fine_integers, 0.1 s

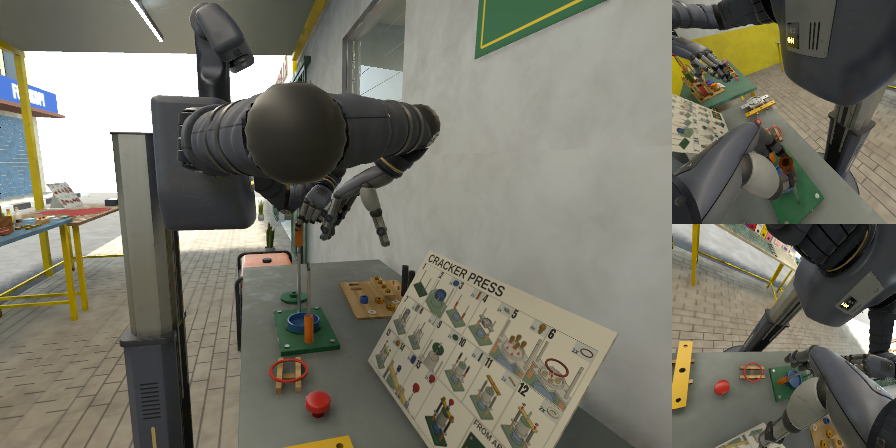R 319 -265 332, 0 0 -100, -80 60 0, 96, tips 15 -13 123, 21 106 124, 4 106 125, -13 107 122, -28 103 103. L 252 116 285, -44 8 -90, 21 98 -2, 8, tips 16 -31 124, 16 -62 125, 7 -45 62, -10 -42 56, -22 -41 51. Base. Camera 162 -871 466, 20 97 -17, 98 -20 1
31867,-26543,33164,-14022,28111,-57,9600,1478,-1257,12284,2113,10617,12405,365,10625,12507,-1283,10696,12175,-2789,10298,10302,25241,11596,28530,-2897,-26648,-466,770,1568,-3067,12410,1578,-6172,12540,676,-4503,6246,-1024,-4183,5626,-2155,-4105,5124,0,0,0

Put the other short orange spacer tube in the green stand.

31857,-26556,33164,-14022,28109,-59,9600,1482,-1258,12315,2108,10624,12407,369,10642,12505,-1277,10694,12178,-2808,10476,10283,25188,11662,27857,-2894,-26648,-471,0,1660,-4152,12118,1689,-5211,12264,673,-4453,6270,-1001,-4167,5636,-2109,-4105,5112,0,0,-1
